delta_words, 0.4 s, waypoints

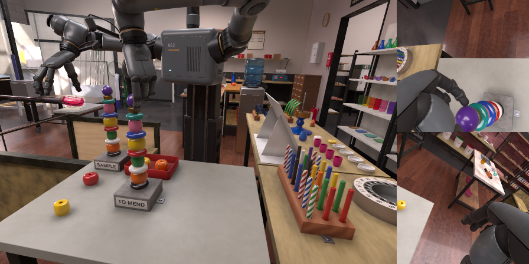R -473 93 729, 0 100 0, -43 0 -90, 96, tips 17 -13 122, 29 106 123, 6 107 125, -18 107 121. L -166 90 547, -18 91 37, -55 -40 73, 28, tips 17 -15 124, 26 -76 125, 6 -44 72, -13 -40 64. Camera 401, 1 31 95, 100 -3 0

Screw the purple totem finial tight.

R right 0 L left 1 away 4 ccw 51 close 1t500499500i500500500m500501503r500500502
